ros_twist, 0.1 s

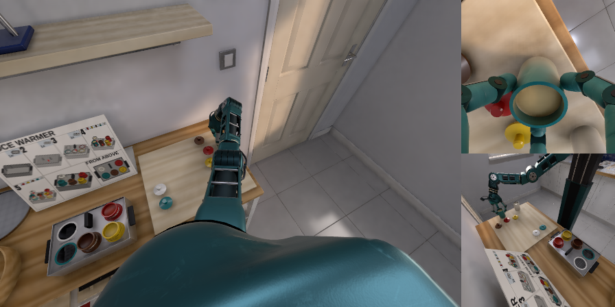R 628 -241 938, 1 0 -100, -90 -44 0, 53, tips 0 -34 153, 31 18 153, -30 17 153. Base. Camera 95 -32 1606, 52 -26 -82, -45 -89 0

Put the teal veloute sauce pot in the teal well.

twist: {linear: {x: 0.000, y: 0.000, z: 0.000}, angular: {x: 0.00, y: 0.00, z: 0.00}}
gripper: {position: 0.034}
thumb: {thumb_x: 0.000, thumb_y: 0.087, thumb_z: -0.048}
index: {index_x: -0.104, index_y: -0.062, index_z: -0.073}
middle: {middle_x: 0.103, middle_y: -0.057, middle_z: -0.078}
cmd_vel: {linear: {x: 0.000, y: 0.000}, angular: {z: 0.00}}
